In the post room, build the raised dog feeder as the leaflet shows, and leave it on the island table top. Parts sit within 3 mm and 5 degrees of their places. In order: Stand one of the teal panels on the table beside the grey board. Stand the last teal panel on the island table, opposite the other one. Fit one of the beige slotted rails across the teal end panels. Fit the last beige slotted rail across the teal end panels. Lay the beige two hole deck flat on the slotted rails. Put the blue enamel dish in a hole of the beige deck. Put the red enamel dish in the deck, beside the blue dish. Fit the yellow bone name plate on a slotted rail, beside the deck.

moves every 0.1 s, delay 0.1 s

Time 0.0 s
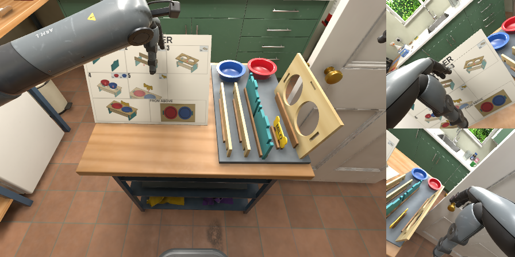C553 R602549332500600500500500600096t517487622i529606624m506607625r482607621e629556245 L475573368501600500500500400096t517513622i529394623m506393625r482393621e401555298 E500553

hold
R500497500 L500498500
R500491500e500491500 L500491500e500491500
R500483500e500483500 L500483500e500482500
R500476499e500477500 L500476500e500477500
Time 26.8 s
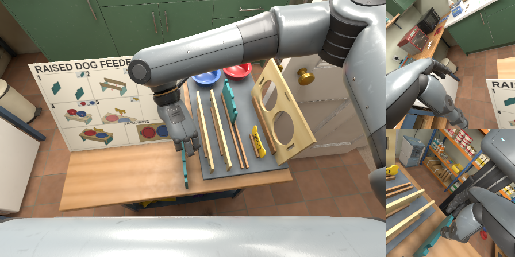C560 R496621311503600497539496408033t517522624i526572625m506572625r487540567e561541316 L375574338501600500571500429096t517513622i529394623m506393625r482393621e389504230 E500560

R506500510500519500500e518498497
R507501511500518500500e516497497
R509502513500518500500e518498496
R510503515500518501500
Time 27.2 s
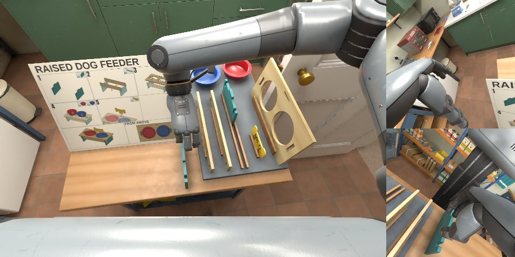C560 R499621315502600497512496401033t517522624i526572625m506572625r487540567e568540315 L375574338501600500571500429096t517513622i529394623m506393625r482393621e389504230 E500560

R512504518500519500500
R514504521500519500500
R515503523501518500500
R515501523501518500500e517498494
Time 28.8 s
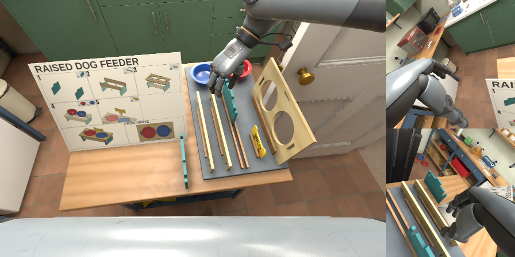C560 R526610351499600499416498446033t517522624i526572625m506572625r487540567e596533303 L375574338501600500571500429096t517513622i529394623m506393625r482393621e389504230 E500560

R515500518501518499500
R514510516501517500500
R511520512500515500500
R507527507500512499500e501505500
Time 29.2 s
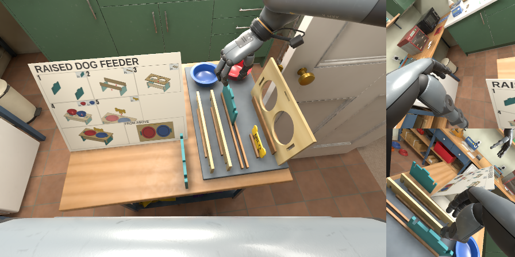C560 R532609360499600500404499471033t517522624i526572625m506572625r487540567e600533300 L375574338501600500571500429096t517513622i529394623m506393625r482393621e389504230 E500560

R503525504501508499500
R500518502501505500500
R500510500500502500500
hold
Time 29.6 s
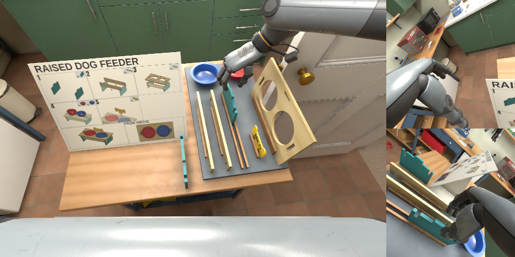C560 R534619362500600500401500485033t517522624i526572625m506572625r487540567e600536300 L375574338501600500571500429096t517513622i529394623m506393625r482393621e389504230 E500560

hold
hold
R500505499t500508500i499494500m500495500
R500512499
R501518499i499494500m500495500
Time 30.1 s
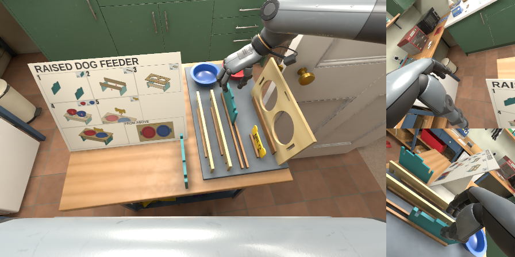C560 R534621362500600500401500485031t517523624i526571625m506571625r487540567e600536300 L375574338501600500571500429096t517513622i529394623m506393625r482393621e389504230 E500560

R501521500t500506500i499494500m500495500
R501522500t500506500i499494500m500495500
R500521499t500506500i499493500m500495500e495508505
R500516500t500506500i499493500m500495500
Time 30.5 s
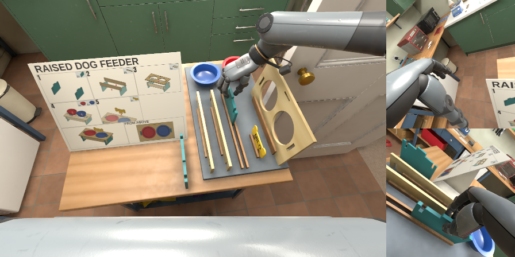C560 R534629361500600500401500485015t517532624i525563625m506564625r487540567e599541301 L375574338501600500571500429096t517513622i529394623m506393625r482393621e389504230 E500560

R500511500t500506499i499493499m500495500
R500506500t500501499i500498499m500495500
R500502500m500495500
Rt501511497i499493498m500496498
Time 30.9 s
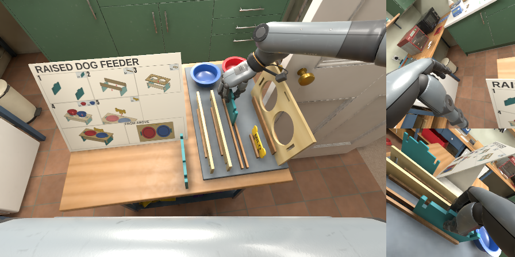C560 R535635361500600500401500485006t517536624i524558625m506559625r487540567e598544303 L375574338501600500571500429096t517513622i529394623m506393625r482393621e389504231 E500560

Rt503530488i499484495m500489494r500500497
Rt507544475i498477489m500482488
Rt508546471i498474487m500479487r500500497
Ri498473486m500478487r500500497
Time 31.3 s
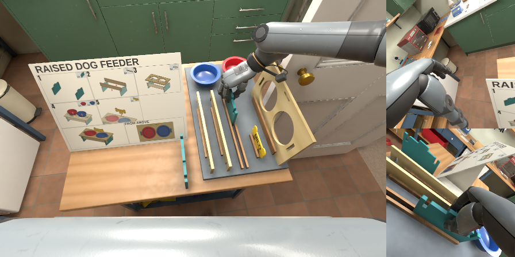C560 R535635361500600500401500485003t516538624i524557625m506557624r487540565e598544303 L375574338501600500571500429096t517513622i529394623m506393625r482393621e389504230 E500560

Rr500500497
Rt510544472r500497496
hold
hold
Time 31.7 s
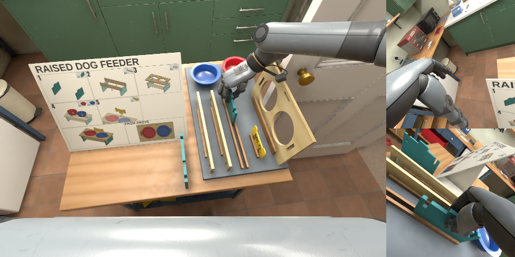C560 R534635361500600500401500485002t516539623i524557625m506557624r487540561e598544303 L375574338501600500571500429096t517513622i529394623m506393625r482393621e389504231 E500560

hold
hold
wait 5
Re502504499
Re507512495
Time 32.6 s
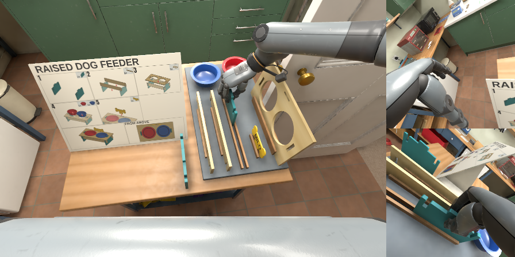C560 R535635361500600500401500485002t517538623i524557625m506557624r487538559e598544303 L375574338501600500571500429096t517513622i529394623m506393625r482393621e389504230 E500560

Re509519493 Le500500500
Re508522493
Re507523493
Re506524492
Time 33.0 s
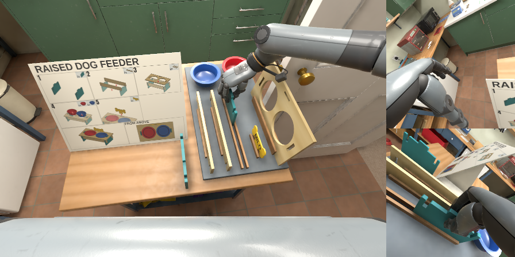C560 R534635361500600500401500485002t517538623i524557625m506557624r487538559e601550300 L375574338501600500571500429096t517513622i529394623m506393625r482393621e389504230 E500560

R500499500e505525491
R501494500501500499500e504518493
R501487500e503506497
R500478500
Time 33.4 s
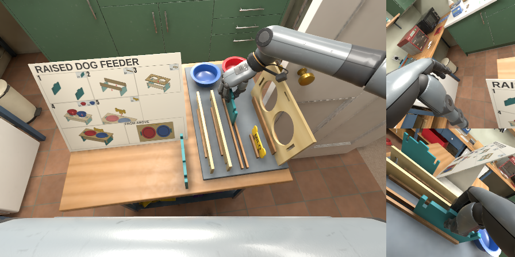C560 R535634361500600500401500485002t517538623i524557625m506557624r487538559e603560297 L375574338501600500571500429096t517513622i529394623m506393625r482393621e389504230 E500560

R499472499
R496464495
R492457490
R486456482e509477494
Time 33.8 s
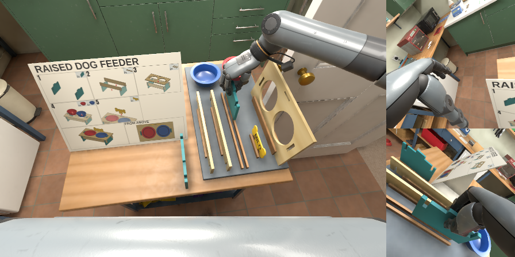C560 R534622360501600501401501485002t517538623i524557625m506557624r487538559e606556295 L375574338501600500571500429096t517513622i529394623m506393625r482393621e389504230 E500560

R480462472
R475471465
R471479461
R469488458499500500500
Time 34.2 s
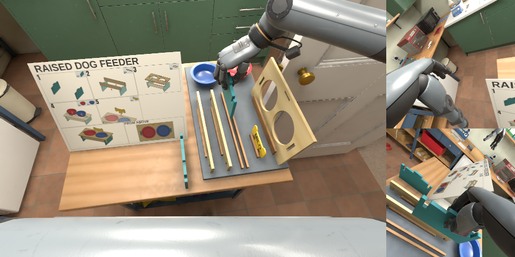C560 R526605350501600501401501485002t517538623i524557625m506557624r487538559e610547292 L375573338501600500571500429096t517513622i529394623m506393625r482393621e389504230 E500560

R468495457
R467499458e499495501
R466501459
R463504460
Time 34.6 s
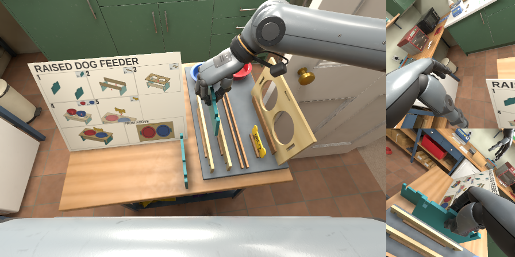C560 R512602331501600501401501485002t517538623i524557625m506557624r487538559e611545291 L375573338501600500571500429096t517513622i529394623m506393625r482393621e389504230 E500560

R461505463
R458506467
R456507470
R454509474e466508526
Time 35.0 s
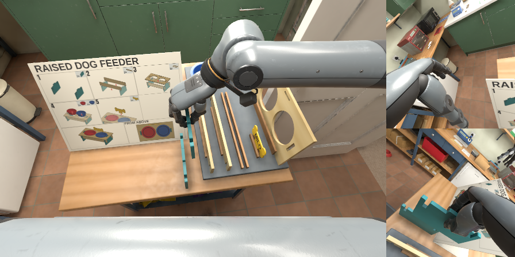C560 R495604315501600500401501485002t517538623i524557625m506557624r487538559e604547298 L375573338501600500571500429096t517513622i529394623m506393625r482393621e389504230 E500560

R453510477e461507526
R452511481e457511524
R451513484500501500500
R450513488
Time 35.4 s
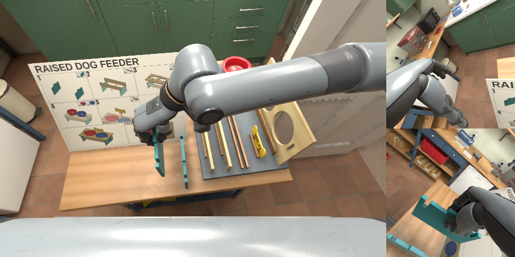C560 R475609305501600500401501485002t517538623i524557625m506557624r487538559e588552309 L375574338501600500571500429096t517513622i529394623m506393625r482393621e389504230 E500560

R449514491
R449516493
R449518494
R450520494
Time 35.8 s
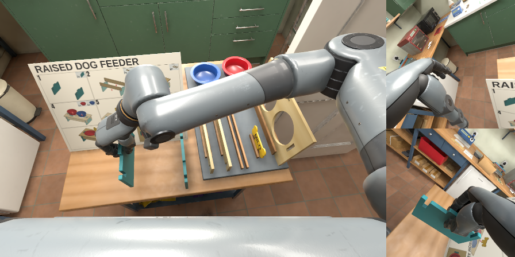C560 R453616300502600500401502486002t517538623i524557625m506557624r487538559e565559314 L375574338501600500571500429096t517513622i529394623m506393625r482393621e389504230 E500560

R452523494
R459527496
R468530497e468514491
R480526499500501501500
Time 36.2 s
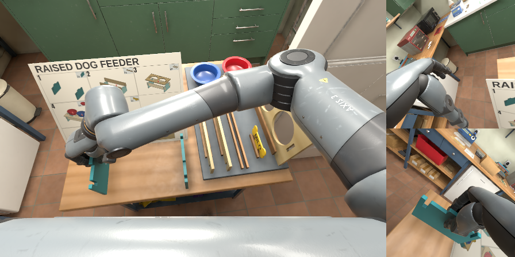C560 R433626296502600500401502485002t517538623i524557625m506557624r487538559e545566313 L375574338501600500571500429096t517513622i529394623m506393625r482393621e389504230 E500560

R491520501
R498512502
hold
hold
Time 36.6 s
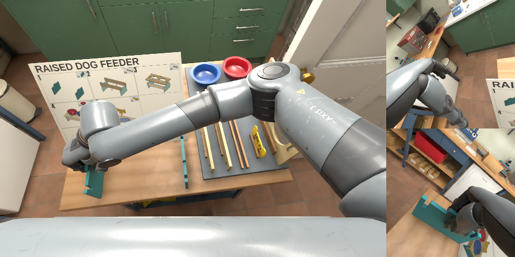C560 R427634296501600500401501486002t517538623i524557625m506557624r487538559e538570310 L375574338501600500571500429096t517513622i529394623m506393625r482393621e389504230 E500560

hold
R500504501500500502500
R500508501500500503500
R500510502499500503500
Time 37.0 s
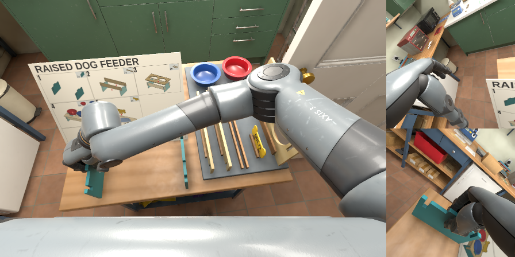C560 R427635296500600500401500486002t517538623i524557625m506557624r487538559e539571310 L375574338501600500571500429096t517513622i529394623m506393625r482393621e389504230 E500560

R500509501499500503500
hold
hold
hold
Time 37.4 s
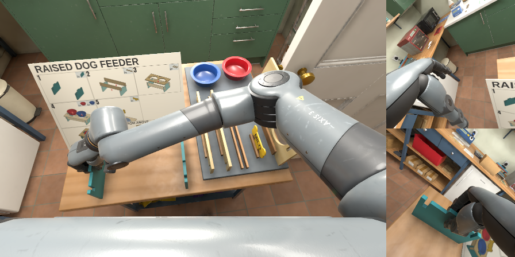C560 R427639296496600499401496486002t517538623i524557625m506557624r487538559e540574309 L375574338501600500571500429096t517513622i529394623m506393625r482393621e389504230 E500560

R500500500
hold
R499502500500501500500
R499504500500501499500
R499504500
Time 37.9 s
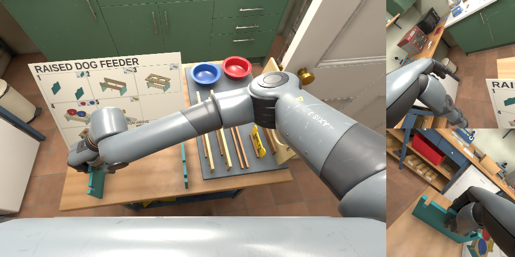C560 R426639296496600499401496487002t517538623i524557625m506557624r487538559e540574309 L375574338501600500571500429096t517513622i529394623m506393625r482393621e389504230 E500560

R500503500
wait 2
Rt504525489i499486494m500488494
Rt499500500i500499500m500499500
Rt500499500i500501500m500501500
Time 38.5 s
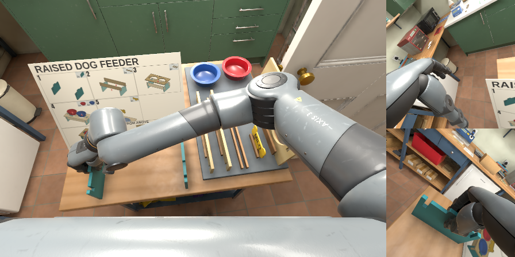C560 R426639296497600499401497487002t517538623i524557625m506557624r487538559e539574309 L375574338501600500571500429096t517513622i529394623m506393625r482393621e389504230 E500560

Rt500499500i500502500m500502500
Rt501499500i500502500m500502500 L500500500
Rt501498500i500502500m500502500
Rt500492499i501508499m500508499r500501503
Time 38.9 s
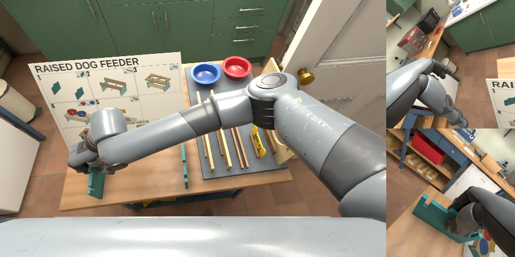C560 R426640296497600499401497487008t516535624i525559625m506560625r487538559e539574309 L375574338501600500571500429096t517513622i529394623m506393625r482393621e389504230 E500560

Rt500491499m500508499r500501504
Rt500494500m500505500r500501505
Ri500502500r500502504
Rr500502503
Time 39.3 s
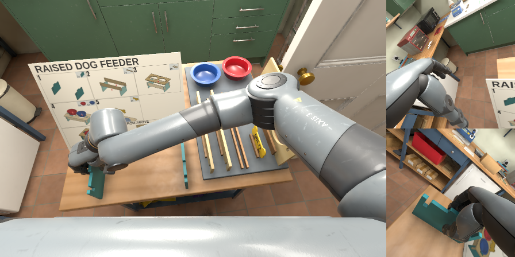C560 R426640296497600499401497487023t517527623i525567624m506567624r487538563e539574309 L375574338501600500571500429096t517513622i529394623m506393625r482393621e389504230 E500560

Rr500501502
hold
Rr500500501
hold
Rt500505500i500495500m500495500
hold
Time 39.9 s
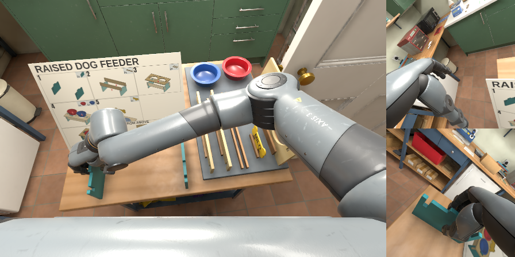C560 R426640296497600499401497487023t517527624i525567625m506567624r487540567e539574309 L375574338501600500571500429096t517513622i529394623m506393625r482393621e389504230 E500560

Rt500505500i500495500m500495500
Rt500505500i500495500m500495500
Rt500504500i500495500m500495500
Rt500504500i500495500m500495500
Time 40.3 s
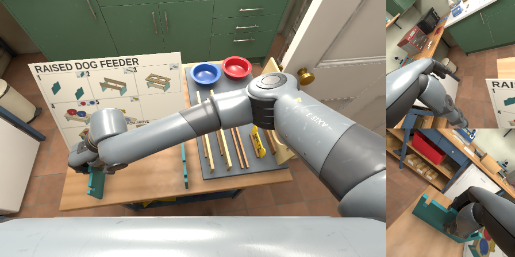C560 R426640296497600499401497487010t517534624i525560625m506560625r487540567e539574309 L375574338501600500571500429096t517513622i529394623m506393625r482393621e389504230 E500560

Rt500505500i499495500m500495500
Rt500500499m500500499
Rt502518493i499491496m500492495r500500499
Rt505535483i499483492m500484491r500500497
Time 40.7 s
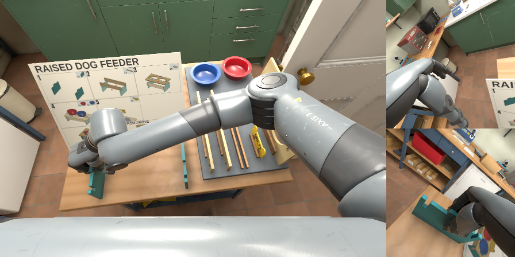C560 R426640296497600499401497487006t517534624i524557625m506557625r487540567e539574309 L375574338501600500571500429096t517513622i529394623m506393625r482393621e389504230 E500560

Rt508546472i498477488m500479488
Rt508544473i498477488m500479488r500500497
Rr500500497
Rm500478487r500500497
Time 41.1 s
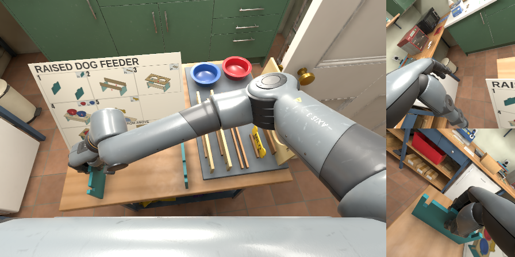C560 R426640296497600499401497487002t516538623i524556625m506556624r487540563e539574309 L375574338501600500571500429096t517513622i529394623m506393625r482393621e389504230 E500560

Rr500500497
hold
Ri498476487r500501497
hold
hold
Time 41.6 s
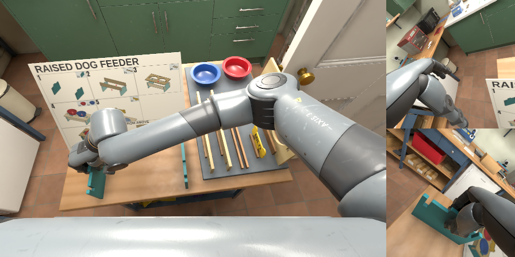C560 R426640296497600499401497487002t516538623i524556625m506556624r487540559e539574309 L375574338501600500571500429096t517513622i529394623m506393625r482393621e389504230 E500560

Rr500501499
hold
hold
Rr500501499
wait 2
R500499500
hold
R500498500
R501498500
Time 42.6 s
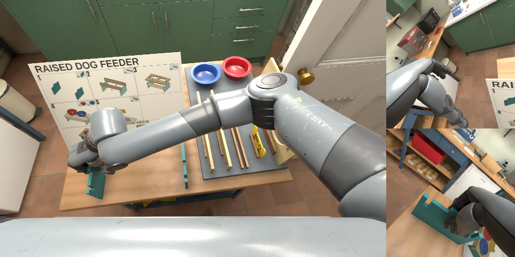C560 R426640296497600499401497487002t516538623i524556624m506556624r486543556e539574309 L375574338501600500571500429096t517513622i529394623m506393625r482393621e389504230 E500560

hold
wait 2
R500499500500500501500
R501499500500499503500
R501500499500499503500
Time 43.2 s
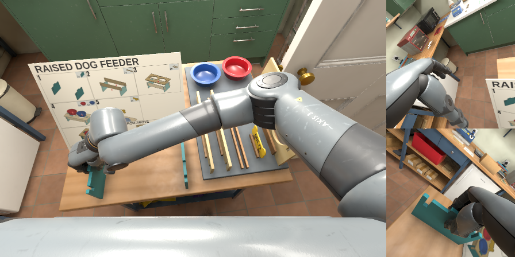C560 R426640296496600499401496487002t516538623i524556624m506556624r486543556e540574309 L375574338501600500571500429096t517513622i529394623m506393625r482393621e389504230 E500560

R501500499500499503500
hold
hold
R500502500500499500500
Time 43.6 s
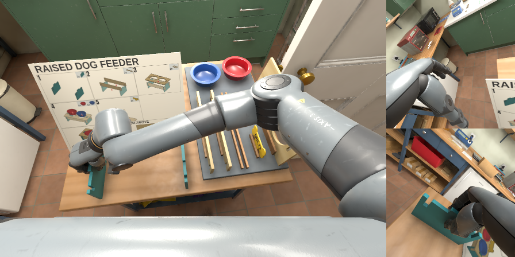C560 R426639296492600499401492486002t516538623i524556624m506556624r486543556e542575309 L375574338501600500571500429096t517513622i529394623m506393625r482393621e389504230 E500560

R500503499
hold
R501501500
hold
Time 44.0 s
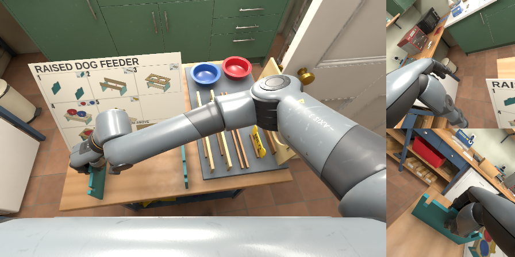C560 R427640296492600499401492485002t516538623i524556624m506556624r486543556e542576308 L375574338501600500571500429096t517513622i529394623m506393625r482393621e389504230 E500560

hold
R500501500
hold
Rt506533483i498481491m500483491
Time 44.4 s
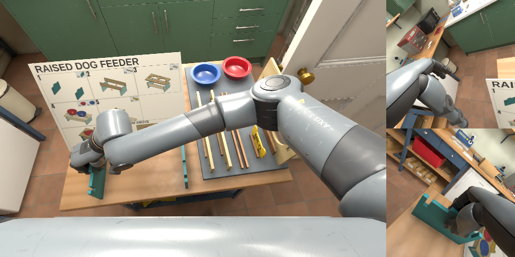C560 R427640296492600499401492485002t516538623i524557624m506556624r486543556e542576309 L375574338501600500571500429096t517513622i529394623m506393625r482393621e389504230 E500560

Rt502512496i499493498m500494498
Rt500499500i500501500m500501500
Rt500499500i500501500
R500501500t500499500i500502500m500502500
Rt500499500i500502500m500502500
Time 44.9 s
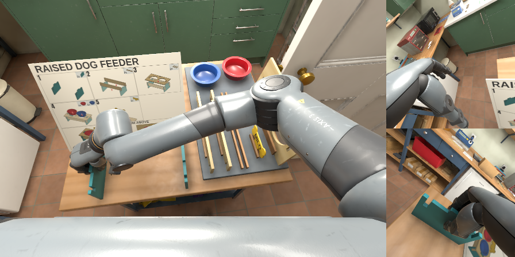C560 R427640296492600499401492485006t516535623i525559625m506558624r486543556e542576309 L375574338501600500571500429096t517513622i529394623m506393625r482393621e389504230 E500560

Rt500495500i501505500m500505500r500499502
Rt500490500i501508500m500508500r500499505
Rt500492500i501506500m500506500r500498506
Rt500496500r500498506
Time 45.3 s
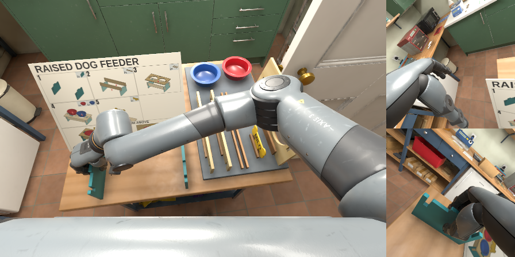C560 R427641296492600499401492485019t516529623i525565625m506565624r487542560e542576308 L375574338501600500571500429096t517513622i529394623m506393625r482393621e389504230 E500560

Rr500499505
Rr500500504
hold
hold
